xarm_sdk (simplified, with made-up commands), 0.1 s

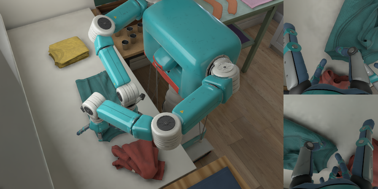R 376 112 818, 0 0 -100, 45 89 0, 37, tips 0 -25 123, 92 0 112, 0 26 123, -96 0 109. L 506 98 819, 0 0 -100, -44 -90 0, 37, tips 0 25 123, 96 0 109, 0 -25 123, -96 0 108. Base. Camera 645 654 1799, -32 -52 -79, -86 51 1
right.set_servo_cartesian([375.8, 111.7, 817.6, 180.0, 0.0, 153.4])
right.set_gripper_position(251)
right.move_thumb(0.0, -25.2, 123.4)
right.move_index(92.0, 0.0, 112.2)
right.move_middle(0.0, 25.5, 123.2)
right.move_ring(-96.0, 0.0, 108.7)
left.set_servo_cartesian([506.2, 97.8, 819.4, -179.9, -0.3, -26.1])
left.set_gripper_position(249)
left.move_thumb(0.0, 25.3, 123.2)
left.move_index(95.9, 0.0, 108.7)
left.move_middle(0.0, -25.0, 122.7)
left.move_ring(-96.2, 0.0, 108.4)
base.move(0.0, 0.0, 0.0)

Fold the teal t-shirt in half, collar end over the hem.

right.set_servo_cartesian([378.1, 112.1, 807.0, 180.0, 0.0, 151.8])
right.set_gripper_position(252)
right.move_thumb(0.0, -25.8, 123.1)
right.move_index(95.2, 0.0, 109.1)
right.move_middle(0.0, 25.7, 122.9)
right.move_ring(-96.2, 0.0, 108.5)
left.set_servo_cartesian([507.1, 95.7, 808.5, -179.9, -0.2, -27.7])
left.set_gripper_position(248)
left.move_thumb(0.0, 26.0, 123.1)
left.move_index(96.2, 0.0, 108.5)
left.move_middle(0.0, -24.9, 122.8)
left.move_ring(-96.5, 0.0, 108.1)
